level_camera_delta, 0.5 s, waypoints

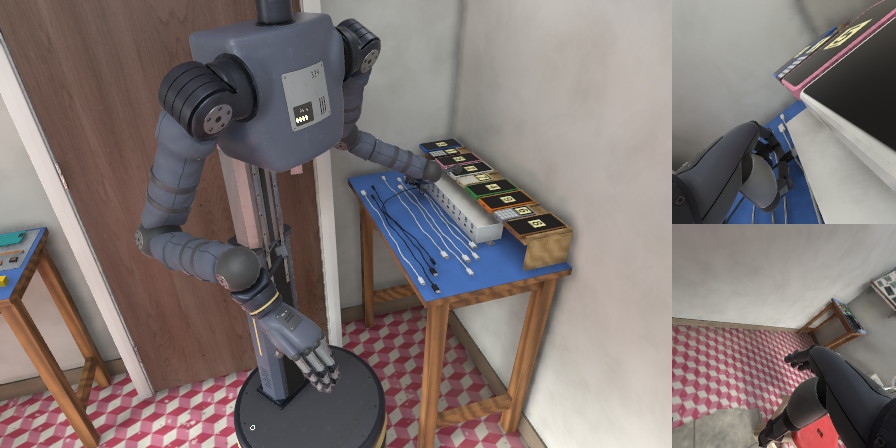R -89 651 548, 0 100 0, 88 0 -48, 96, tips 15 -12 123, 21 106 124, 4 106 125, -13 107 122, -28 104 102. L 262 811 1466, -2 95 31, 18 31 -93, 0, tips 18 -39 104, 18 -61 108, 7 -45 63, -10 -42 56, -22 -42 51. Base. Camera 830, -3 54 84, 100 5 0

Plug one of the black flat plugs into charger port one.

R500500500t500500500i500500500m500500500r500500500l500500500 L511499503504497504500t504475480i507529476m500500501r500500500l500500500 B500500500
